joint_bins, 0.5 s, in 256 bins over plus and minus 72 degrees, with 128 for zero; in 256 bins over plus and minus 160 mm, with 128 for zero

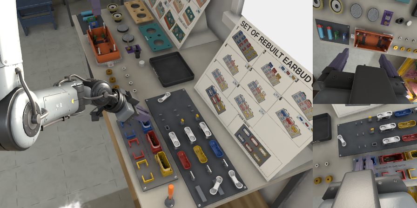R joints -18 38 -58 97 40 -30 38, 267 -219 817, 64 0 -77, 0 -100 0, 10. L joints -33 -1 2 126 11 -93 -13, 240 270 945, 0 0 -100, 0 -100 0, 94. Torso joints 626. Base. Camera 87 -785 1552, 24 61 -75, 93 -36 0

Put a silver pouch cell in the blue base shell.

129 127 127 125 128 129 130 19 128 128 128 128 128 128 128 255 128 128 128 128
